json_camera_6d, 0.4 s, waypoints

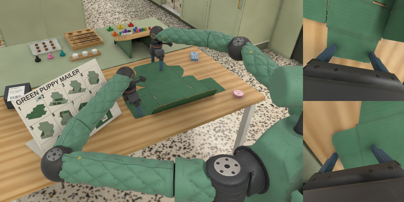R 34 -229 1722, 1 79 61, 44 54 -72, 103. L -81 33 1389, 18 70 69, 45 56 -69, 100. Base. Camera 910, 0 -78 -62
{"right": {"position": [0.034, -0.229, 1.722], "rotation": [0.900, -0.269, 0.344, 0.437, 0.544, -0.717], "gripper": 0.103}, "left": {"position": [-0.081, 0.033, 1.389], "rotation": [0.873, -0.439, 0.215, 0.452, 0.559, -0.695], "gripper": 0.100}, "base": [0.000, 0.000, 0.000]}

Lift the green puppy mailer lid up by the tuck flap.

{"right": {"position": [0.033, -0.223, 1.725], "rotation": [0.900, -0.273, 0.341, 0.437, 0.548, -0.714], "gripper": 0.094}, "left": {"position": [-0.080, 0.040, 1.395], "rotation": [0.872, -0.439, 0.216, 0.453, 0.557, -0.696], "gripper": 0.100}, "base": [0.000, 0.000, 0.000]}
